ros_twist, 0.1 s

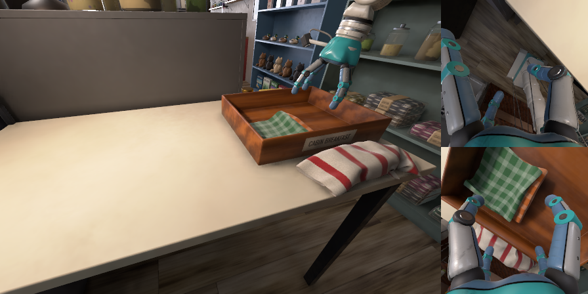R 402 -499 137, 11 18 -98, -42 -88 -21, 118, tips 0 -66 123, 66 0 123, 0 66 123, -66 0 123. L 323 364 160, 1 -1 -100, 95 -32 1, 58, tips 0 35 123, 97 0 108, 0 -36 123, -96 0 108. Base. Head -31 35. Camera 151 -46 289, 69 -43 -58, -52 -85 0

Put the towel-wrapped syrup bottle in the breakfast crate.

right_twist: {linear: {x: -0.096, y: -0.005, z: 0.030}, angular: {x: -0.16, y: 0.05, z: -0.41}}
right_gripper: {position: 0.116}
right_thumb: {thumb_x: 0.000, thumb_y: 0.000, thumb_z: 0.000}
right_index: {index_x: -0.009, index_y: 0.000, index_z: -0.005}
right_middle: {middle_x: 0.000, middle_y: 0.000, middle_z: 0.000}
right_ring: {ring_x: 0.014, ring_y: 0.000, ring_z: -0.005}
left_twist: {linear: {x: 0.000, y: 0.000, z: 0.000}, angular: {x: 0.00, y: 0.00, z: 0.00}}
left_gripper: {position: 0.058}
left_thumb: {thumb_x: 0.000, thumb_y: 0.000, thumb_z: 0.000}
left_index: {index_x: 0.000, index_y: 0.000, index_z: 0.000}
left_middle: {middle_x: 0.000, middle_y: 0.000, middle_z: 0.000}
left_ring: {ring_x: 0.000, ring_y: 0.000, ring_z: 0.000}
cmd_vel: {linear: {x: 0.000, y: 0.000}, angular: {z: 0.00}}
head: {pan: 0.00, tilt: 0.00}
